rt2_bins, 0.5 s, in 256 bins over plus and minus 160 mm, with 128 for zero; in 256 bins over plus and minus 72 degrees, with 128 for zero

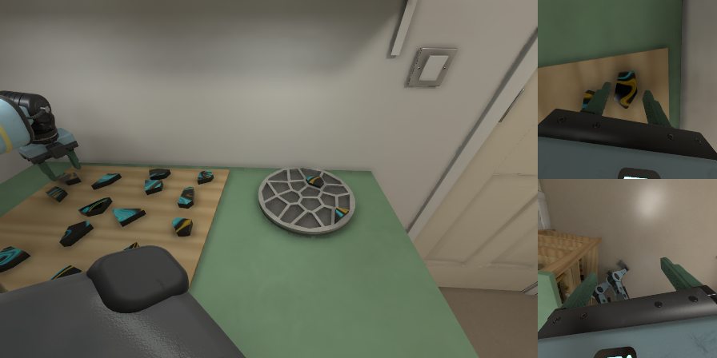R 306 -459 143, 0 0 -100, -50 -87 0, 110. L 196 878 47, -6 20 -98, 96 27 0, 56. Base. Head 40 38. Camera 205 56 422, 60 51 -61, 64 -77 0

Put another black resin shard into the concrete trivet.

0 128 128 128 128 128 128 0 128 128 119 128 128 128 124 128 128 128 128 128
